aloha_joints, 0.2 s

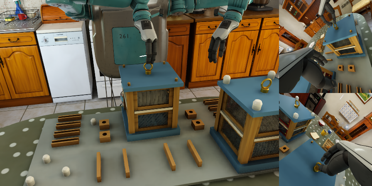R joints 117 12 -97 110 70 -86 99, 461 15 302, 0 -1 -100, 100 1 0, 11, tips 16 34 124, 21 60 126, 4 60 125. L joints 126 77 -113 116 106 -55 -14, 449 288 285, 0 0 -100, -64 77 0, 60, tips 15 -9 125, 21 -84 126, 4 -84 125. Torso joints 297. Base. Camera 1233 -149 591, -87 14 -48, 17 98 -3
[2.196, 1.336, -1.973, 2.028, 1.852, -0.962, -0.253, 0.63, 0.015, -0.009, 0.125, 0.021, -0.084, 0.126, 0.004, -0.084, 0.125, 2.040, 0.213, -1.694, 1.915, 1.223, -1.504, 1.723, 0.11, 0.016, 0.034, 0.124, 0.021, 0.060, 0.126, 0.004, 0.060, 0.125, 0.297, 0.000, 0.000, 0.000]

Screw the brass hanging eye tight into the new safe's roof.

[2.196, 1.335, -1.973, 2.026, 1.853, -0.962, -0.253, 0.63, 0.015, -0.009, 0.125, 0.021, -0.085, 0.126, 0.004, -0.085, 0.125, 1.992, 0.367, -1.659, 1.975, 1.219, -1.239, 1.256, 0.12, 0.016, 0.034, 0.124, 0.021, 0.060, 0.125, 0.004, 0.060, 0.125, 0.297, 0.000, 0.000, 0.000]
